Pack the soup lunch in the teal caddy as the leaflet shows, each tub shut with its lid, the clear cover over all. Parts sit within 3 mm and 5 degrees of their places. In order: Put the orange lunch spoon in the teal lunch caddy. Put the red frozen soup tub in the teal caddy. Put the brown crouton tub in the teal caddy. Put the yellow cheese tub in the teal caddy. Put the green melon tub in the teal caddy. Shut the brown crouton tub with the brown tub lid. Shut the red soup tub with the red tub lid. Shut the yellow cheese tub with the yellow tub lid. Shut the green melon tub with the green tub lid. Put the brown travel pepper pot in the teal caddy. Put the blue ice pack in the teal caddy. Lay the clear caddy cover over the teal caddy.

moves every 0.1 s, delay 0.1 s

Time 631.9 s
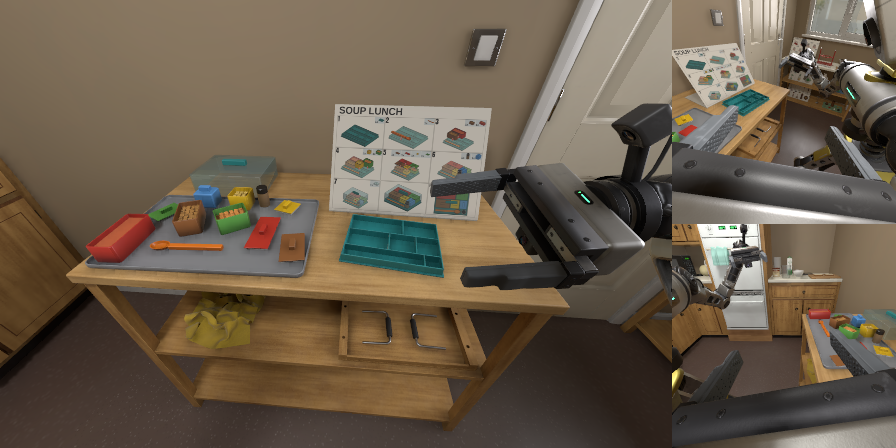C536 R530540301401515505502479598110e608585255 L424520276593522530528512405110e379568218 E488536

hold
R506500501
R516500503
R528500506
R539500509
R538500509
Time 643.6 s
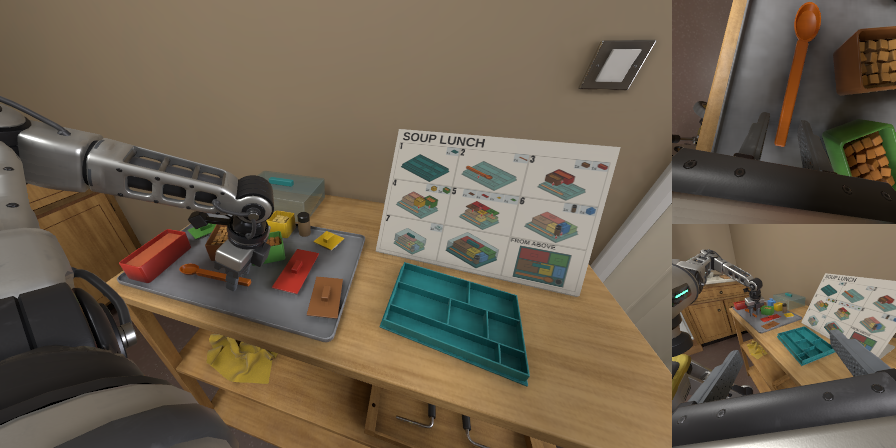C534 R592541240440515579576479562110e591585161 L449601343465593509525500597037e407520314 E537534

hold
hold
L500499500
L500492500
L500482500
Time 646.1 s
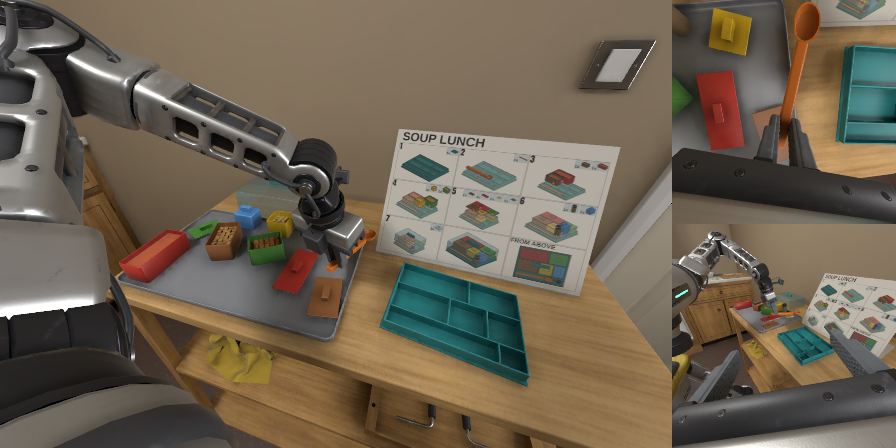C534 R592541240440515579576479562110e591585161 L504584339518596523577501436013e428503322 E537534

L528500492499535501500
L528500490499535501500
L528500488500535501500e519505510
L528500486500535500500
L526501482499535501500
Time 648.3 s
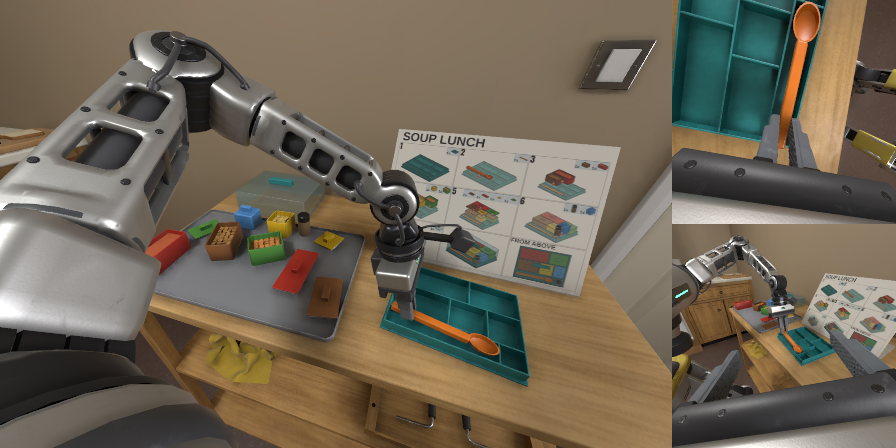C534 R592541240440515579576479562110e591585161 L533595317523597489457500410013e457509332 E537534

L500506500
L500503500
hold
hold
L500500500501500501510
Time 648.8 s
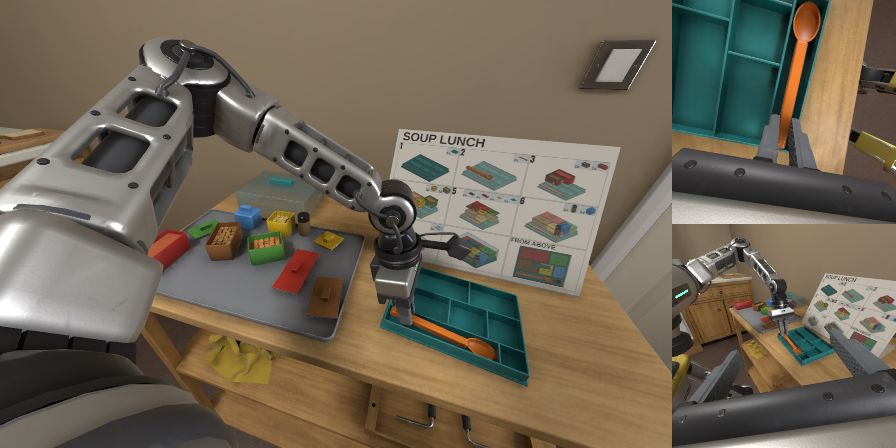C534 R592541240440515579576479562110e591585161 L533597317523597489457500410013e458510332 E537534

L500500500501500501504
L500499500
L500492500
L499485501500499500500
L495485505499493499500
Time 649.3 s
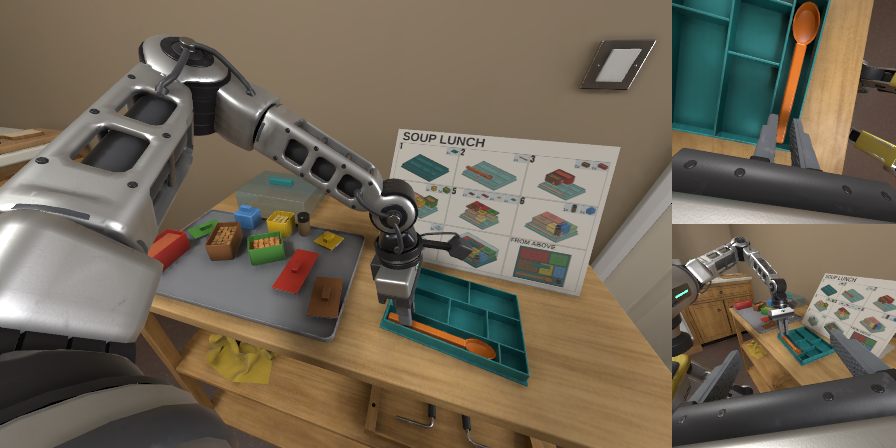C534 R592541240440515579576479562110e591585161 L533596317522597490457500410017e458509332 E537534

L490489511498485497500
L483491518499476496500
L477489523499470495500e461498493
L473488525500467495500e457501491
L470488526500466495500e458501488
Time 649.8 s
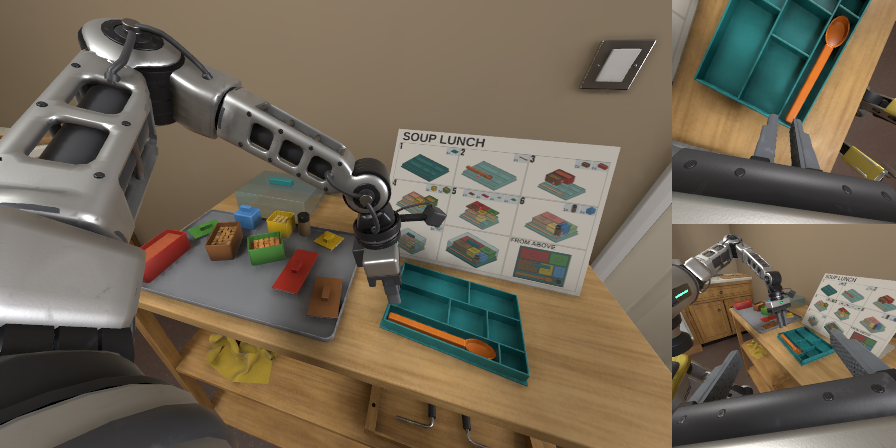C534 R592541240440515579576479562110e591585161 L526589324530595497488500401017e444506330 E537534

L468487525501466496500e459501485
L464486525501466497500
L459486524501466499500
L454484522500466500500
L448482520499466502500
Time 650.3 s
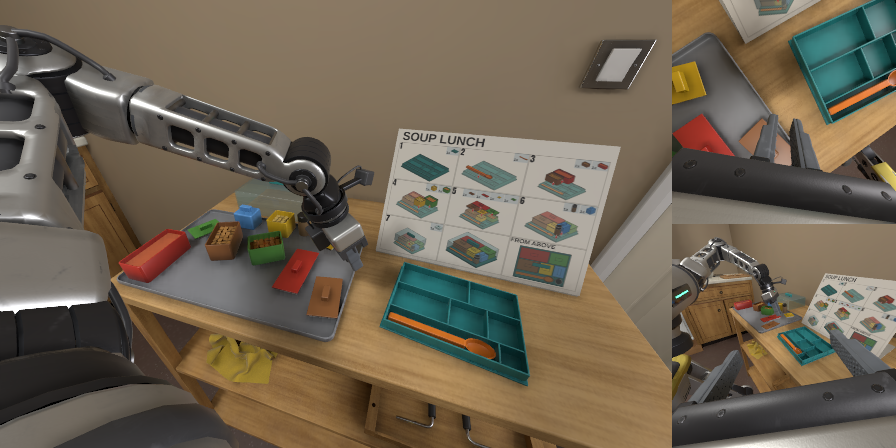C534 R592541240440515579576479562110e591585161 L508582338533593518549500413017e421509322 E537534

L443480518498466503540e460540480
L440477514498469503540
L439476510498472503540
L440476505499477502529e490577486
L440478501500483502500e497565484
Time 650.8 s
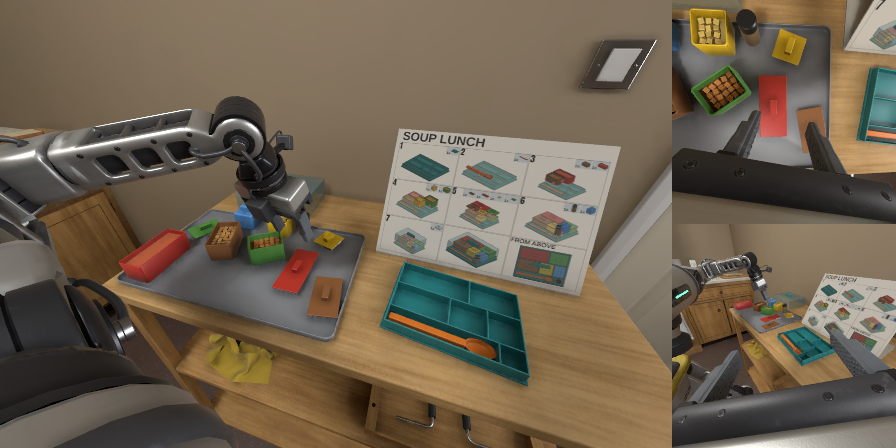C534 R592541240440515579576479562110e591585161 L478570347517594530589499454057e402536311 E537534

L439486499500489502500e495548478
L441495500501493501500e488531469
L440503501502496501500e483522460
L437508502502498501500e482516453
L436513504502499501500e482510449
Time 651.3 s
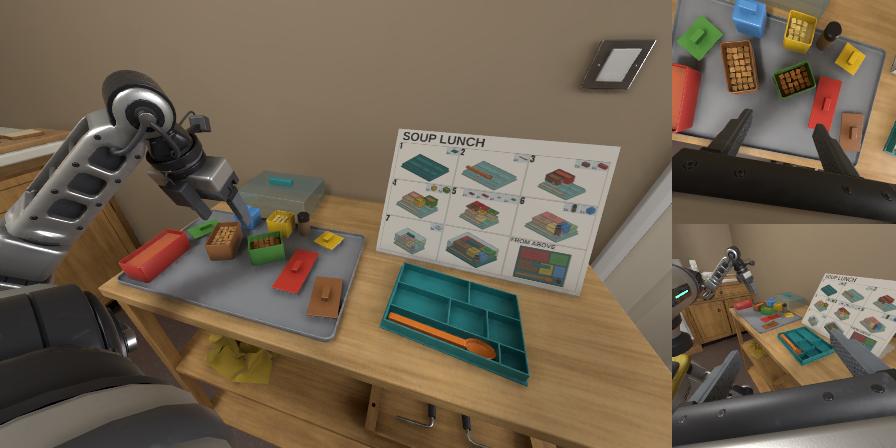C534 R592541240440515579576479562110e591585161 L447565347511593535596498473076e397562297 E537534

L437516505503499501500e483501449
L437518505503499501500e488502454
L438520506503500501500e496507465
L443522507502500500500e500509475
L449523508502500500500e503510485
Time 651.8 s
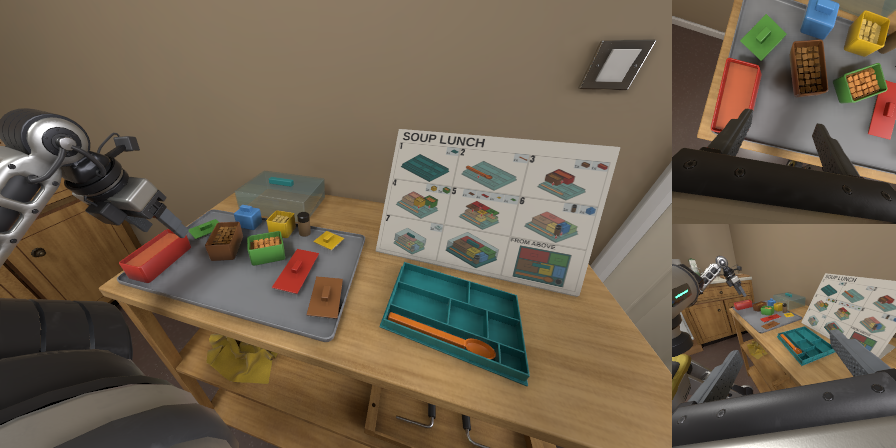C534 R592541240440515579576479562110e591585161 L414574350511592539597499475076e391566273 E537534

L462520508e504510493
L477517507501500501500
L490510505
hold
hold
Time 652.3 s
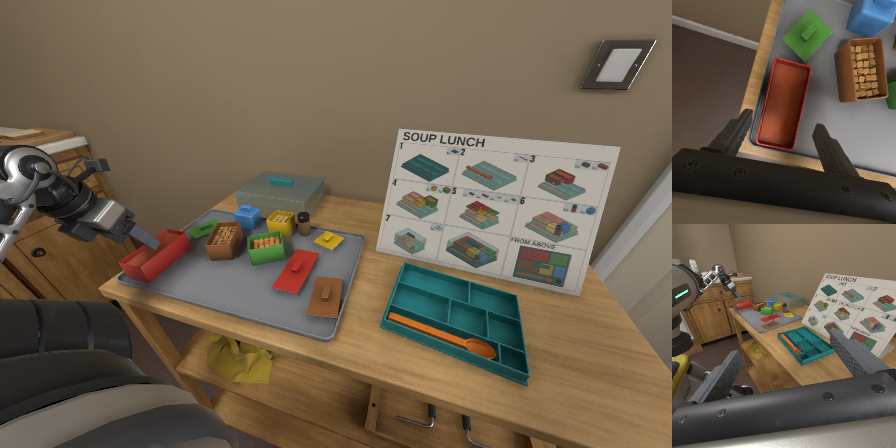C534 R592541240440515579576479562110e591585161 L397584353511591540597500475076e392570269 E537534

hold
R500497500e500497500 L500497500e501498500
R500491500e500491500 L499491500e501491500
R500483500e500483500 L500483500e500483500
R500477500e502478500 L500476500e500478501
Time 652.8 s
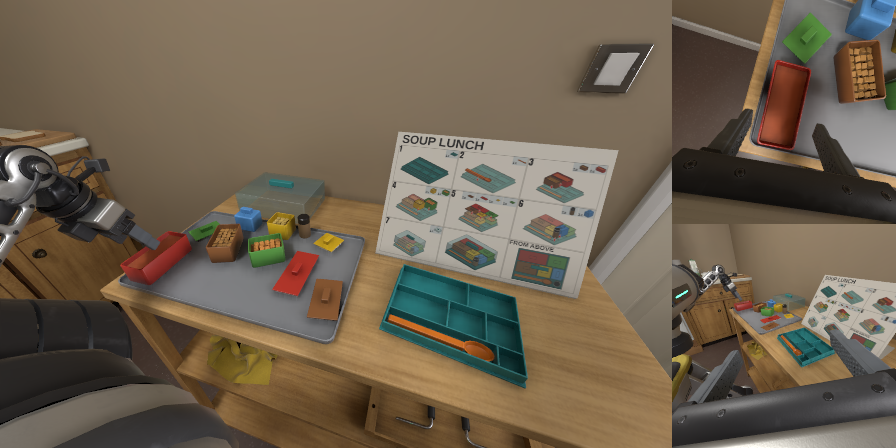C534 R592541240440515579576479562110e591586161 L397584353511591541597500475076e392571269 E537534

R500473500e503475500 L500473500e499477502
R500475500e502477500 L500475500e500478501
R500478500e500478500 L500478500e500478500
R500479500e500479500 L500479500e500478499
R500479500e500479500 L500480500e500479499
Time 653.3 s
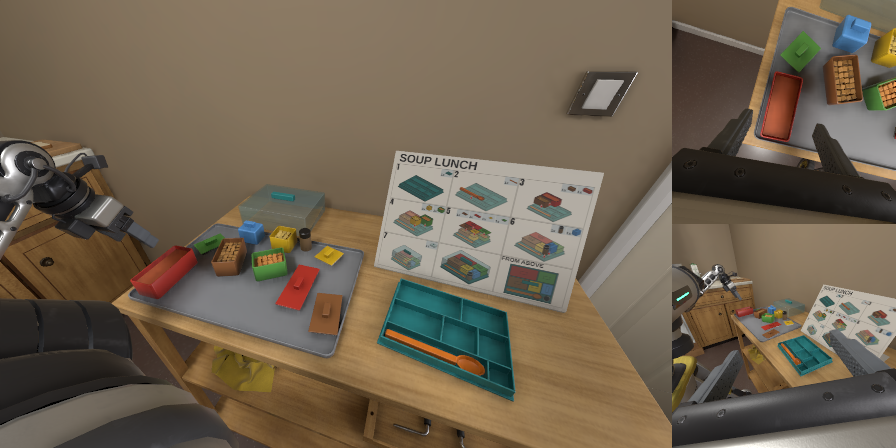C534 R592540241440515579576479562110e592586161 L397582353511591541597500475076e392571269 E537534

R500480500e499480500 L500481501e500480499
R500485500e496482500 L500485501e501481498
R500493500e496490500 L500492500e501488497
hold
R500500500
